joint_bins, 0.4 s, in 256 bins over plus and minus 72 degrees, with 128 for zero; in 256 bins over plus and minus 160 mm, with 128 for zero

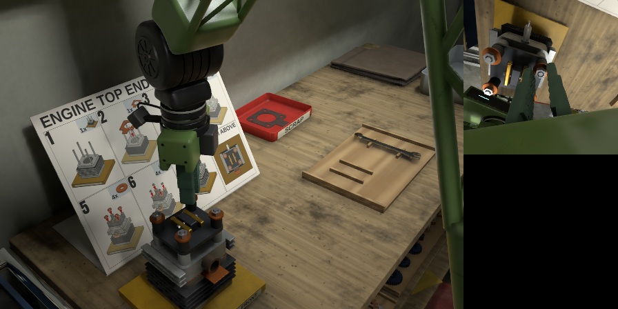R joints -10 15 125 0 40 -43, 606 94 171, 0 0 -100, 80 -60 0, 19. Torso joints 559. Base. Camera 66 285 614, 76 -37 -54, -44 -90 -1

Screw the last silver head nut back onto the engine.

128 128 128 128 128 65 47 128 128 128 128
